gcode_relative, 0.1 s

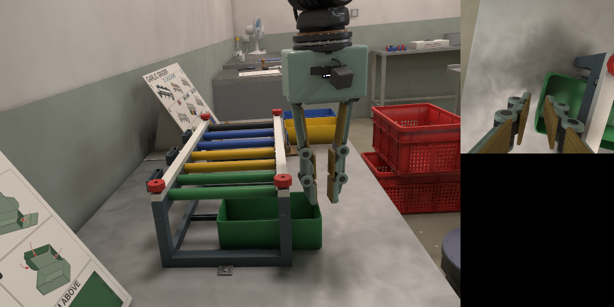R 826 705 93, 0 1 -100, 99 10 0, 24. Base. Camera 903 1301 372, 13 -94 -32, -99 -10 -9

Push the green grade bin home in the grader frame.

G91 G1 X-9.4 Y0.2 Z0.7 A-0.3 B0.1 C6.8 S24.0
